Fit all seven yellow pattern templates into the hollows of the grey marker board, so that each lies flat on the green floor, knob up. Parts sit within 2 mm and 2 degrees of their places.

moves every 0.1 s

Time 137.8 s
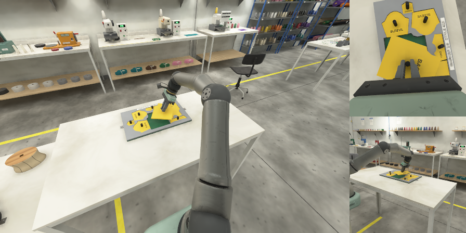C542 R476643423459590483462500593013e532571350

R483500490500476500500
R484501490500477500500
R486505491500480500500
R490509493499484500500
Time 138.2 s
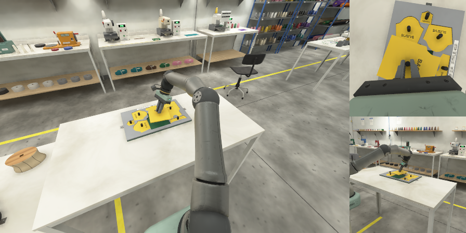C542 R470644418467590470433500574013e525577354

R493515496499489500500
R496519498500495500500
R499517499500498500500
R500511500
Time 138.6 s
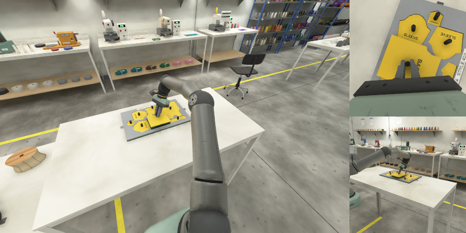C542 R468651417471589466425501566013e523582357

R500506500
R500503500
hold
hold
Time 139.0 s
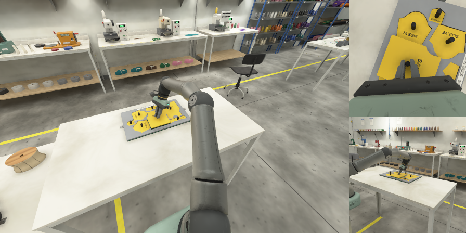C542 R468653417471589466425501566013e523583357

hold
R500500499501500501500
R500502498
R500502499
R499502500
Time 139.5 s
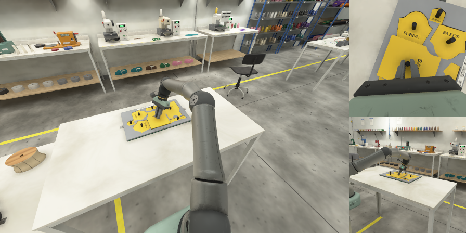C542 R468654417470589467425500566013e523582357

R500503500
R500504500
R500504500
R500504500
